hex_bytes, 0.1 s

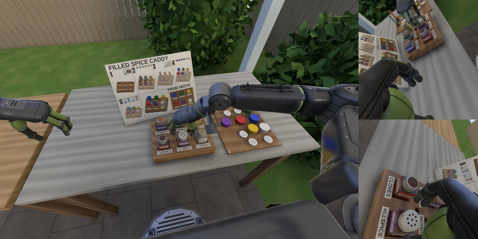R 14 459 316, 0 100 3, -99 0 16, 59, tips 15 9 125, 24 82 126, 6 83 125, -10 41 62, -22 40 55. L -399 360 242, 0 100 -1, -94 0 -35, 61, tips 15 -9 125, 24 -85 126, 6 -85 125, -10 -40 66, -21 -39 60. Base. Head -11 50. Camera 572, 0 77 64, 100 0 0

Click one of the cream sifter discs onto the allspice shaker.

7F878A7E98798187FC5F28008008008008008008008008008017F98117FE7FF8138008008008008008005D1800800800800800800800800800800800800800800800800800800800800
